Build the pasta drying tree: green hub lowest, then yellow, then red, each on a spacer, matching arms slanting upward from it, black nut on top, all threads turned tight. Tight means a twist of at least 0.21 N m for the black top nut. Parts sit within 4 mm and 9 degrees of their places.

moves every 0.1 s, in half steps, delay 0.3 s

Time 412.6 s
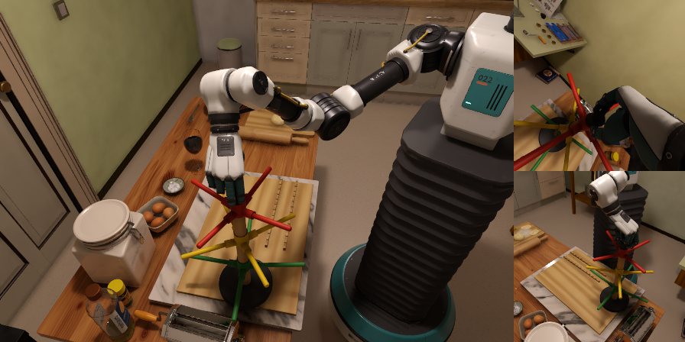C543 R487635374499600501498501400024t513527624i524566626m506566625r490540563l479539558e544625431

R504496499500620500500r500500497l500500498
R504496499501620502500l500500498
R504496499501622502500r500501497l500501498
R504496499503622500500
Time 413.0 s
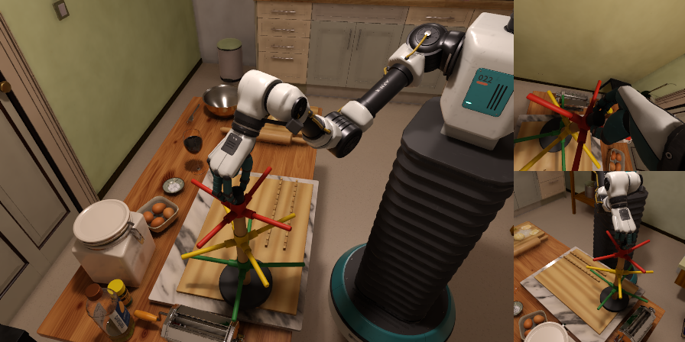C543 R487635374501600500427501432023t514527624i524565626m506565625r490540560l479540555e552637427

R504496499503616500500
R504496499503604500500i498491497r499501499l500501498
R503496500503594500500
R504496502503572500500
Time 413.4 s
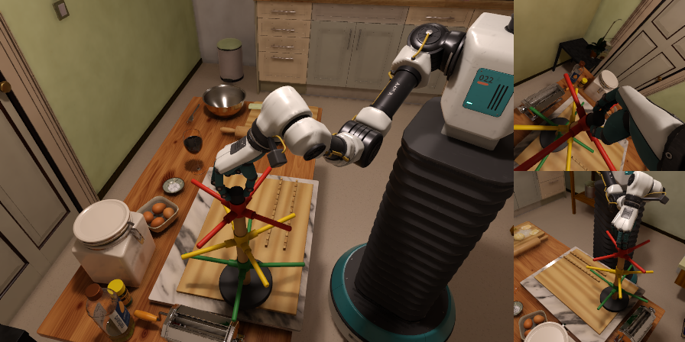C543 R487635374501600499401501510023t514527624i525565626m506565625r490541557l479541553e562634414

R504494502501536502500r500502499
hold
R504494502500502500500
hold
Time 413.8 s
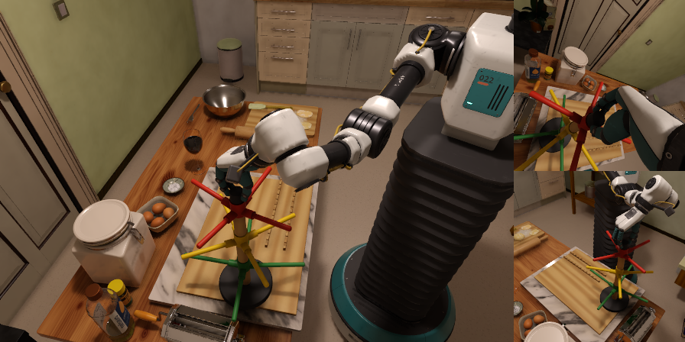C543 R487635374500600500423500564023t514527624i524565626m506565625r490542556l478541551e563620407

hold
hold
hold
R503494500
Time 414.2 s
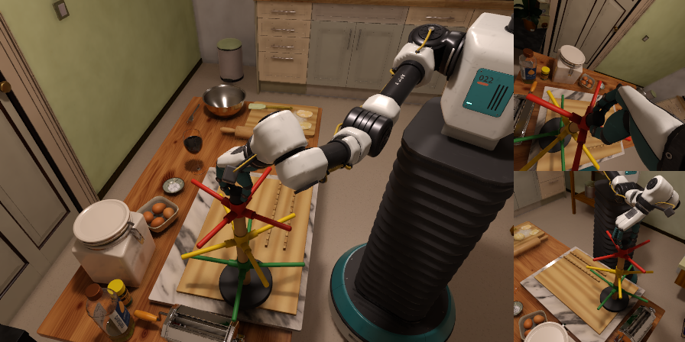C543 R487635374501600500424501565023t514527625i524565626m506565625r490543556l478541551e562619406

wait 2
R503494500500496500500t503510498i499493499m500496499
R503494500500490500500t501504499i500498499m500499499
R503494500500474500500t500499500i500501500m500501500
R503494500500456500500t500497500i500503500m500503500
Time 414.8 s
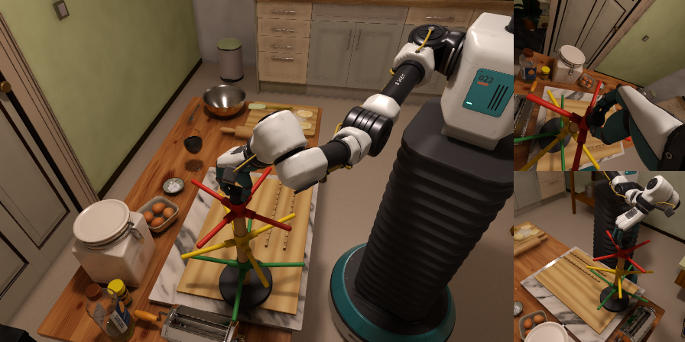C543 R487635374501600500424501565023t514527625i524565626m506565625r490543556l478541551e562619406

R503494500500430500500t500496500i500504500m500505500
R503498500500406500500
R503498500500390500500i500503500m500502500
R503496500498384501500r500499502l501498503
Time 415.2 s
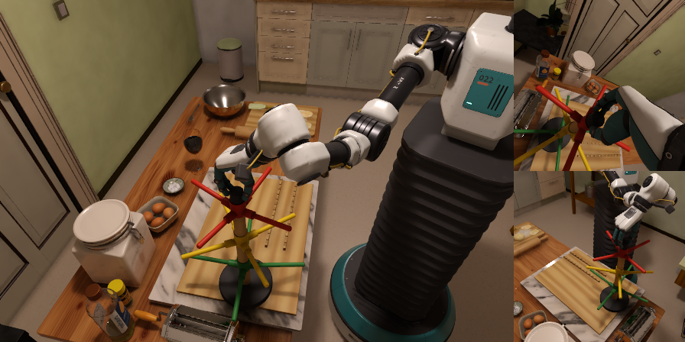C543 R487635374501600500411501545028t515524625i524568626m506567625r490543556l478541551e563624408

R503496500498380501500r500498506l500498505
R504498499500378500500t500501500r500499504l500499504
R504496499500378500500r500497504l500499505
R506496500500380500500i500499500r500498504
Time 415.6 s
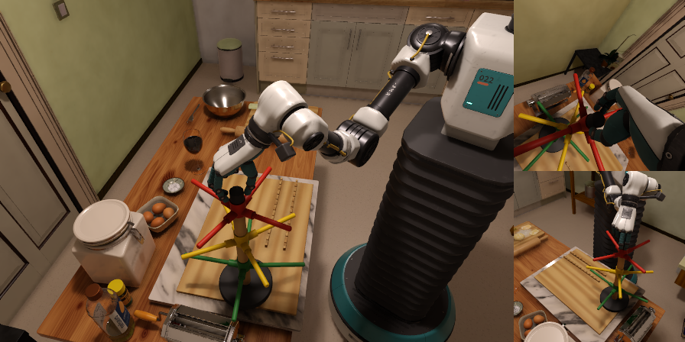C543 R487635374500600500405500469034t515522625i524571626m506570625r490542557l479540552e560636417

R506496500499382498500l501500503
R506496500499384498500l501500502
R506494500499404498500r500501502
R504494502499432498500
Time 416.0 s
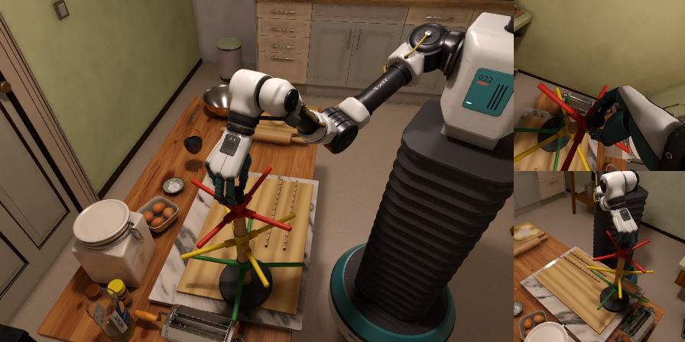C543 R487635374499600501462501408033t515523625i524571626m506570625r490539563l478539558e550635429

R506496500499450498500
R504496502500456500500
R504496502500458500500
R504496502500462500500
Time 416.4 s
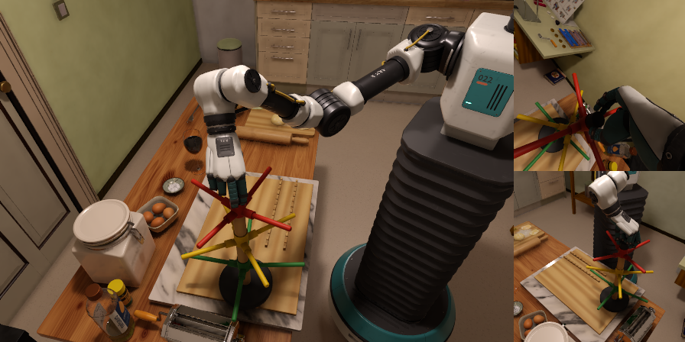C543 R487635374499600500522500402032t515523625i524570626m506570625r490540565l479539559e543621430

R506496500500476500500
hold
hold
hold
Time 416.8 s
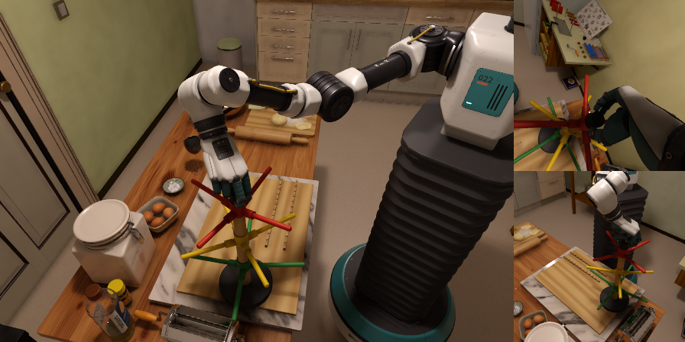C543 R487635374500600500548500412032t515523625i524570626m506570625r490540566l479539559e542607426

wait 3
R507498502
hold
hold
R507496502500502500500t500503499i500496499m500498500
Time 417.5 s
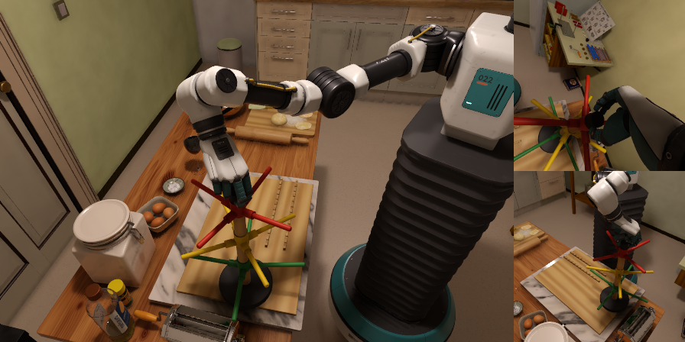C543 R487635374500600500549500413033t515523625i524570626m506570625r490540566l479539559e542604425

R507496502500506500500t500506500i500493500m500495500
R507498502500508500500t500501500
R506496500500512500500t501500500i499495500m500495500
R504498502500524500500i499499499m500495500
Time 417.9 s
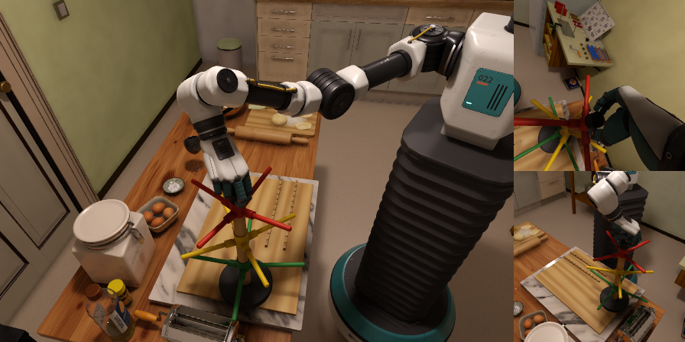C543 R487635374500600500549500413032t515523625i524570626m506570625r490540566l479539559e542605426

R504496502500542500500t501503499i499498499m501500500
R503498503500562500500t501509498i500496499m500499499r500500499l500500499
R503498503500576500500t501513498i499493499m500496498r500500497l500500497
R504496502500588500500t501511498i499494499l501500497
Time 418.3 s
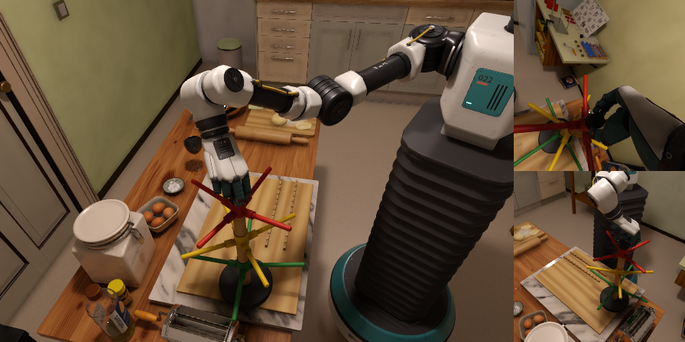C543 R488635374500600500540500408026t514523625i524564626m506565626r490540566l479539559e542612427

R503498500501602502500t501510498i499493498m499494498r500500497
R503498500501612502500t501511497m499493497r500500497l501501497
R503498500500618500500t501512497i499492498
R501496502500620500500r500500497l500500498
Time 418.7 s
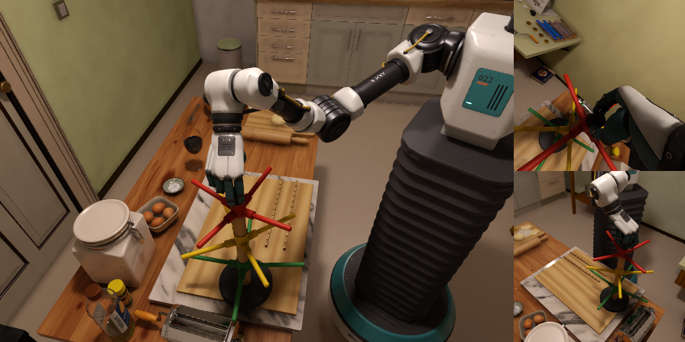C543 R488635374500600500489500401024t514526624i524564626m507566625r490540563l479539557e545629432

R503496503500620500500r500501497l500500498
R504496502503620500500l500500498
R504498502503622500500
R505496503503616500500r499501498l500501499
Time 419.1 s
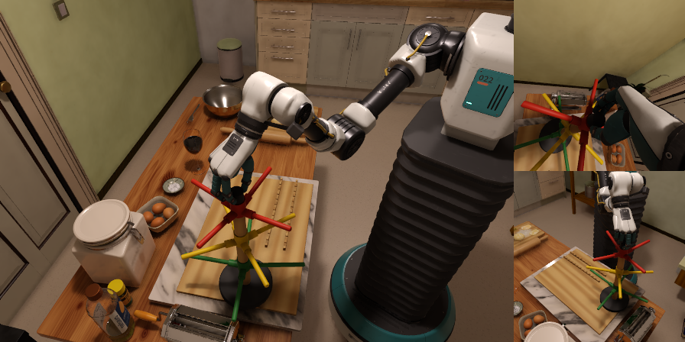C543 R487635374500600500420500440023t514526624i525563626m506566625r490540560l479540554e556638424

R505496503503604500500
R507496502502594499500
R507496502502572499500r500501499l500501499
R507496502502538499500
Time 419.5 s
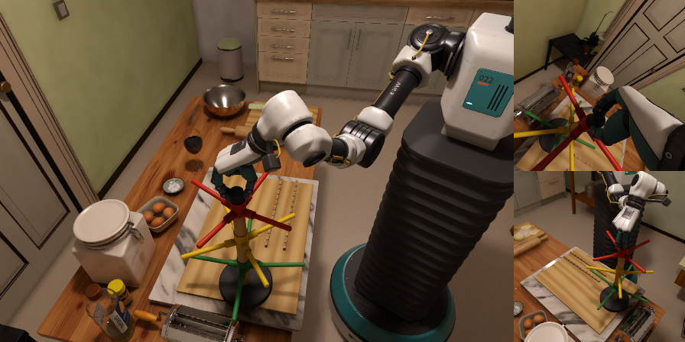C543 R487635374500600499402500520023t514526624i525564626m506566625r490541557l479540552e563631411

hold
R507496502500500500500
hold
hold
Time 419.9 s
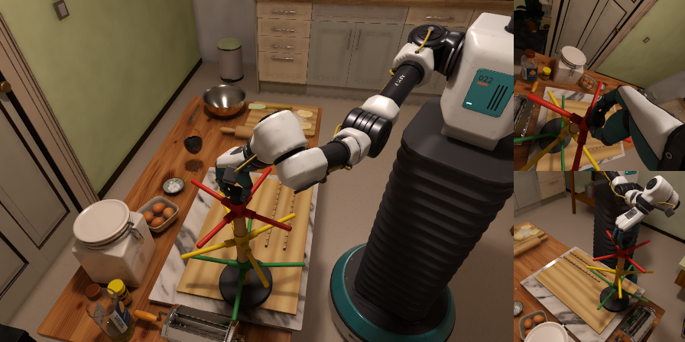C543 R487635374500600500424500565023t514526624i525564626m506566625r490542556l478541551e562619406

R506496500500494497500t501509498i498494498m500495498r500501500
R506496500500488497500t500503499i499498499m500498499r500501500
R506496500502474499500t500499500i500501500m500501500r500499500
R506496500500456500500t499497500i500503500m500503500r500499500
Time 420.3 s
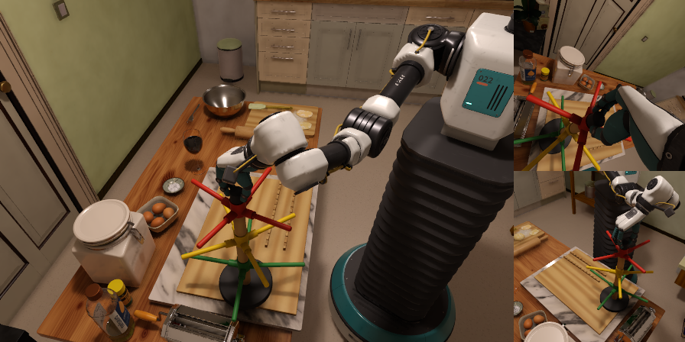C543 R487635374499600500424500565023t514526624i525564626m506566625r490542556l478541551e563619406

R506496500499428498500t499496500i500503500m500504500
R503498500499404498500i500502500
R501498502500390500500t500499500m500501500
R501496502500384500500t500501500
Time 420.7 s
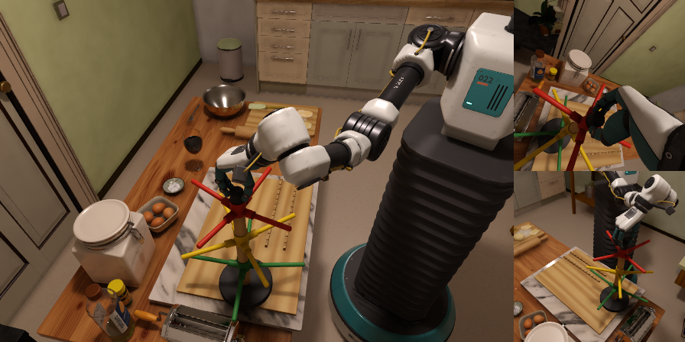C543 R487635374500600500414500551027t515525624i525567626m506567625r490542556l478541551e563624408

R503496500500380500500
R504496499500380500500i500504500r500499502l500499501
R504496499500378500500i499503499m500501500r500499504l500499503
R504496499500378500500t501500500l501497504
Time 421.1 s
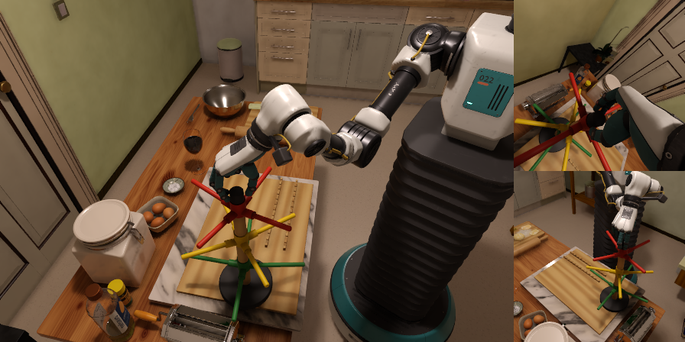C543 R487635374501600500402501479032t514522624i525569626m506570625r490542556l478541551e561636417

R504496499499382498500m501501500r500499506l501499505
R504496499499384498500
R506494500497404497500i500499500r500500504l500500502
R506494500497430497500r500500502l500500502
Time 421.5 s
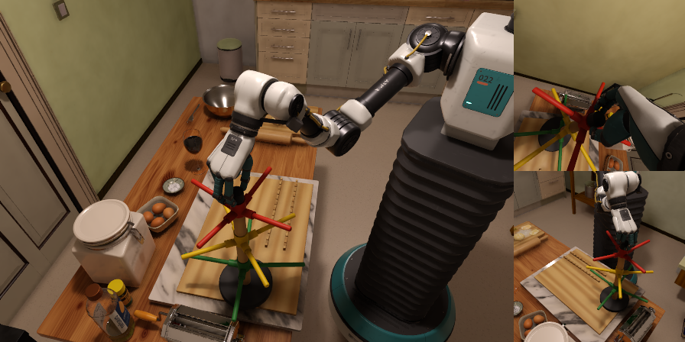C543 R487635374499600502452501412033t514523624i524571625m506570625r490541559l478540554e550635429

R504494502499448498500r500500502
R504496502500454500500l501500502
R504496502500454500500
R506496500498464501500l500500501
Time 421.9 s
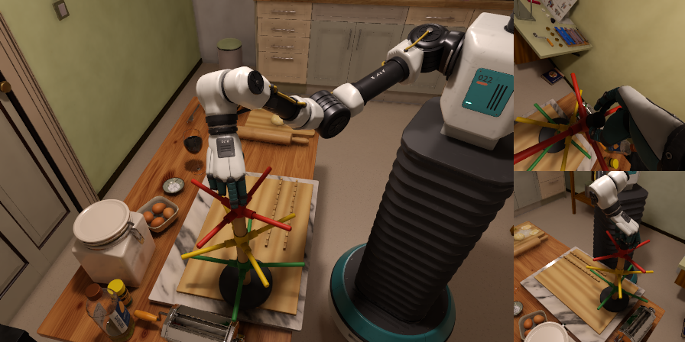C543 R488635374500600500518500402033t515523624i524571625m507571625r490540565l478539558e543621430

R506494500498482501500
hold
Rt499501500
hold
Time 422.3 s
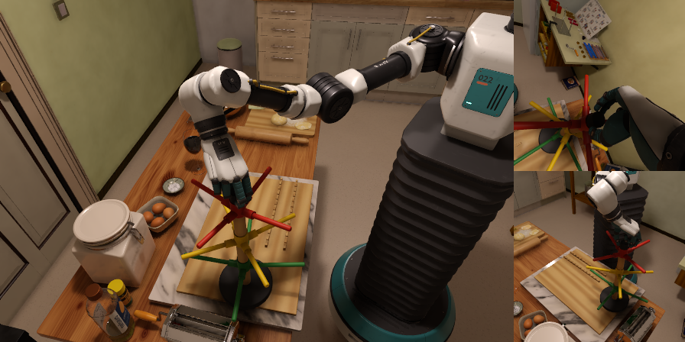C543 R488635374500600500547500412033t516522624i524570625m507571625r490540566l479539559e542607426

Rt499500500i500496500m500495500
R507496502501502502500
R507496502501504502500i500496500m500495500
R506498500500508500500i500496500m500495500
R504498502500512500500i500496500m500495500
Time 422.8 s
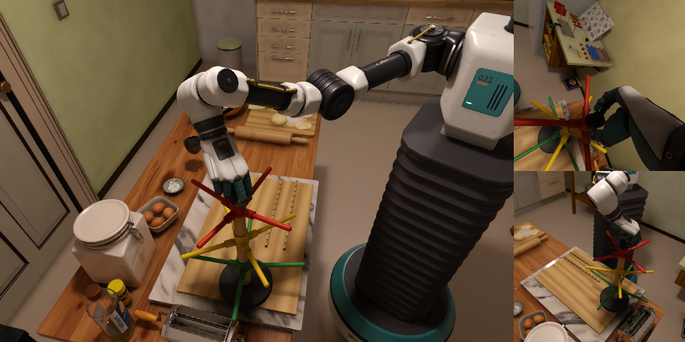C543 R487635374500600500549500413032t515522624i524570625m507570625r490540566l478539560e542606426

R503496503500526500500i500496500m500495500
R504496502500542500500i500496500m500501500
R504498502500560500500t501504500i499499500m500498499
R503498503500576500500t501509499i499498499m499495498r500500498l501500498
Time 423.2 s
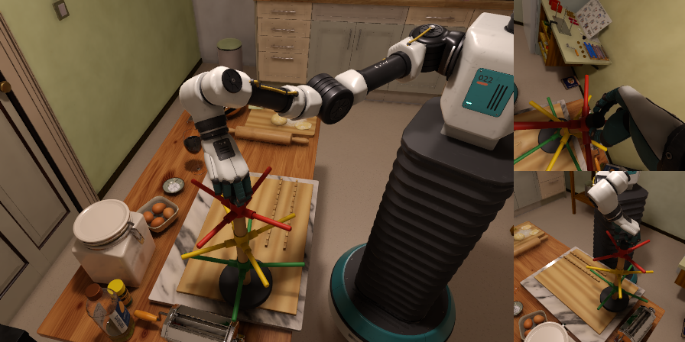C543 R488635373499600500545500410027t514522624i524564625m507564625r490540566l478539560e542610427

R503498503500588500500t501513497i499496498m499492497r500500497
R501498502500602500500i499494498l501500497
R501496502500614500500m500491497r500500497
R503496503500620500500r500500497l501500497
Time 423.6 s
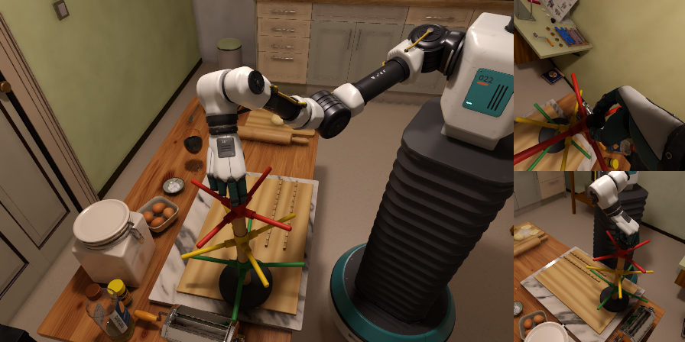C543 R488635374499600500506500400025t515524624i524563625m507565626r490540566l479539559e544625431

R503496503500620500500r500500497
R503496503501620502500r500500497l500500498
R505496503503620500500r500500497l500500498
R505496503503620500500
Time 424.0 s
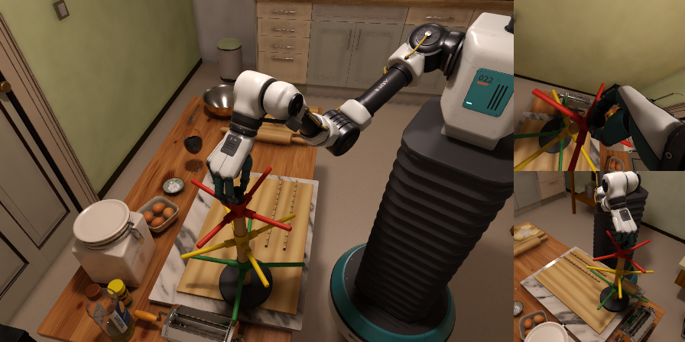C543 R487635374500600500434500425023t515525624i524563625m507565626r490540562l479539556e553637427

R505496503502616499500r500501498l500501498
R507496502502604499500
R507496502502594499500
R507494502503570500500t499509498r499501499l500501499
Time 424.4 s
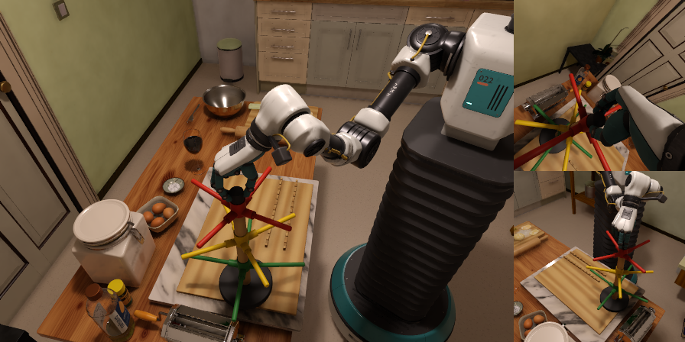C543 R487635374500600499400500501023t515525624i524563625m507564626r491540558l479539553e562634414

R507494502503536500500
hold
Rr500502499l500501499
hold
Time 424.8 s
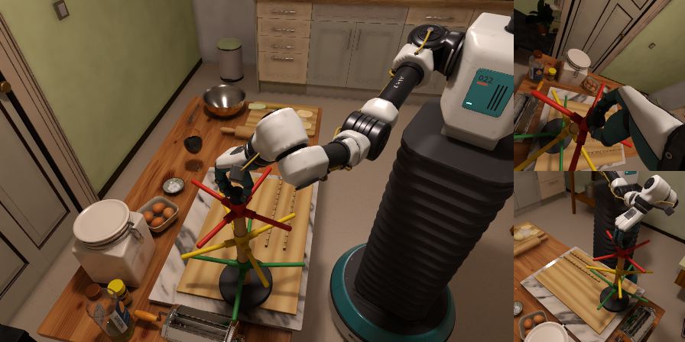C543 R487635374499600499421500561023t515525624i524563625m507564626r490541557l479540552e563621407

R508496501500498497500t499507499i499496499m499493498r500501500
R508496501500496497500t500502499i500499499m500498499r500499500l500500501
R508496501500490497500t500499500i500501500m500501500l500499501
R507496502500474497500t500497500i500503500m500503500r500499500
R506496500500456497500t500496500i500503500m500503500
